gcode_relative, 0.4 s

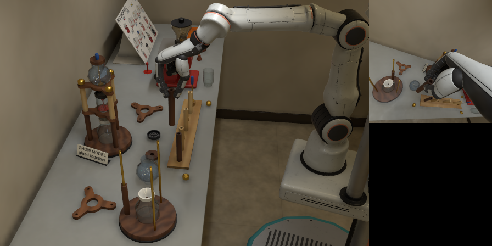R 577 228 445, 1 11 -99, 100 -7 0, 11, tips 22 48 176, 34 79 178, 9 82 178, -15 61 79, -31 60 72. Base. Camera 74 1395 1244, 29 -75 -59, -93 -36 -1

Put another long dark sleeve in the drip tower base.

G91 G1 X-15.9 Y86.6 Z25.8 A-0.3 B0.3 C-6.2 S0.0
